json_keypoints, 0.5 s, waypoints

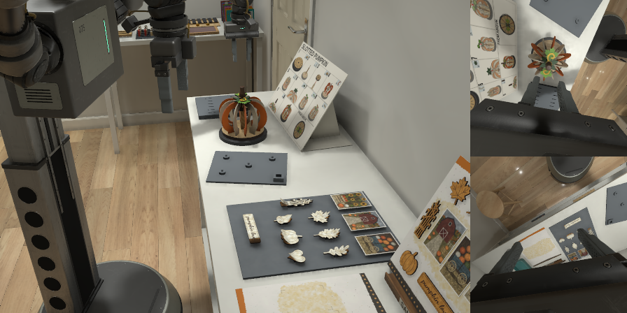R 453 -357 442, 0 0 -100, 0 100 0, 110. L 482 368 295, 0 0 -100, -95 -30 0, 36. Base. Camera 707 -1207 783, -14 86 -48, 99 15 -2
{"right": {"points": [453.2, -357.1, 562.1, 453.1, -422.1, 442.1, 453.1, -292.1, 442.1]}, "left": {"points": [482.3, 368.5, 415.4, 455.9, 360.1, 295.4, 508.9, 376.7, 295.5]}, "base": [0.0, 0.0, 0.000]}

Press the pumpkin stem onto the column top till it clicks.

{"done": true}
